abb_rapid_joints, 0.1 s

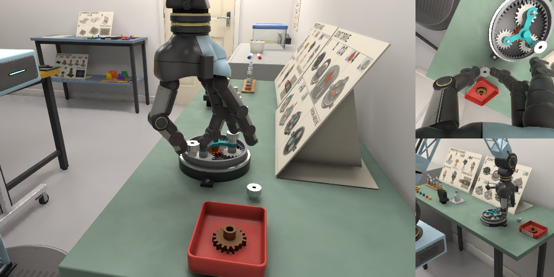R joints 8 27 4 119 -5 34 -31, 616 -65 103, 0 0 -100, 86 50 0, 18, tips 0 -22 175, 30 101 174, 0 20 177, -30 102 174. Torso joints 471. Camera 681 -533 313, -7 91 -40, 100 8 1
MoveAbsJ [8.3,27.0,4.1,119.1,-4.7,33.9,-31.0], vmax, fine, tool0;
g_MoveTo 18.4;
Set_thumb [0.0,-21.7,174.8];
Set_index [30.3,101.4,173.8];
Set_middle [0.0,20.0,177.4];
Set_ring [-30.3,101.6,173.6];
Set_torso [471.4];

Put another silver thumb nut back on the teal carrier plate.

MoveAbsJ [10.9,26.1,9.5,118.4,-8.6,36.2,-45.2], vmax, fine, tool0;
g_MoveTo 3.3;
Set_thumb [0.0,1.0,165.2];
Set_index [30.3,99.0,175.2];
Set_middle [0.0,-15.6,159.8];
Set_ring [-30.3,98.6,175.2];
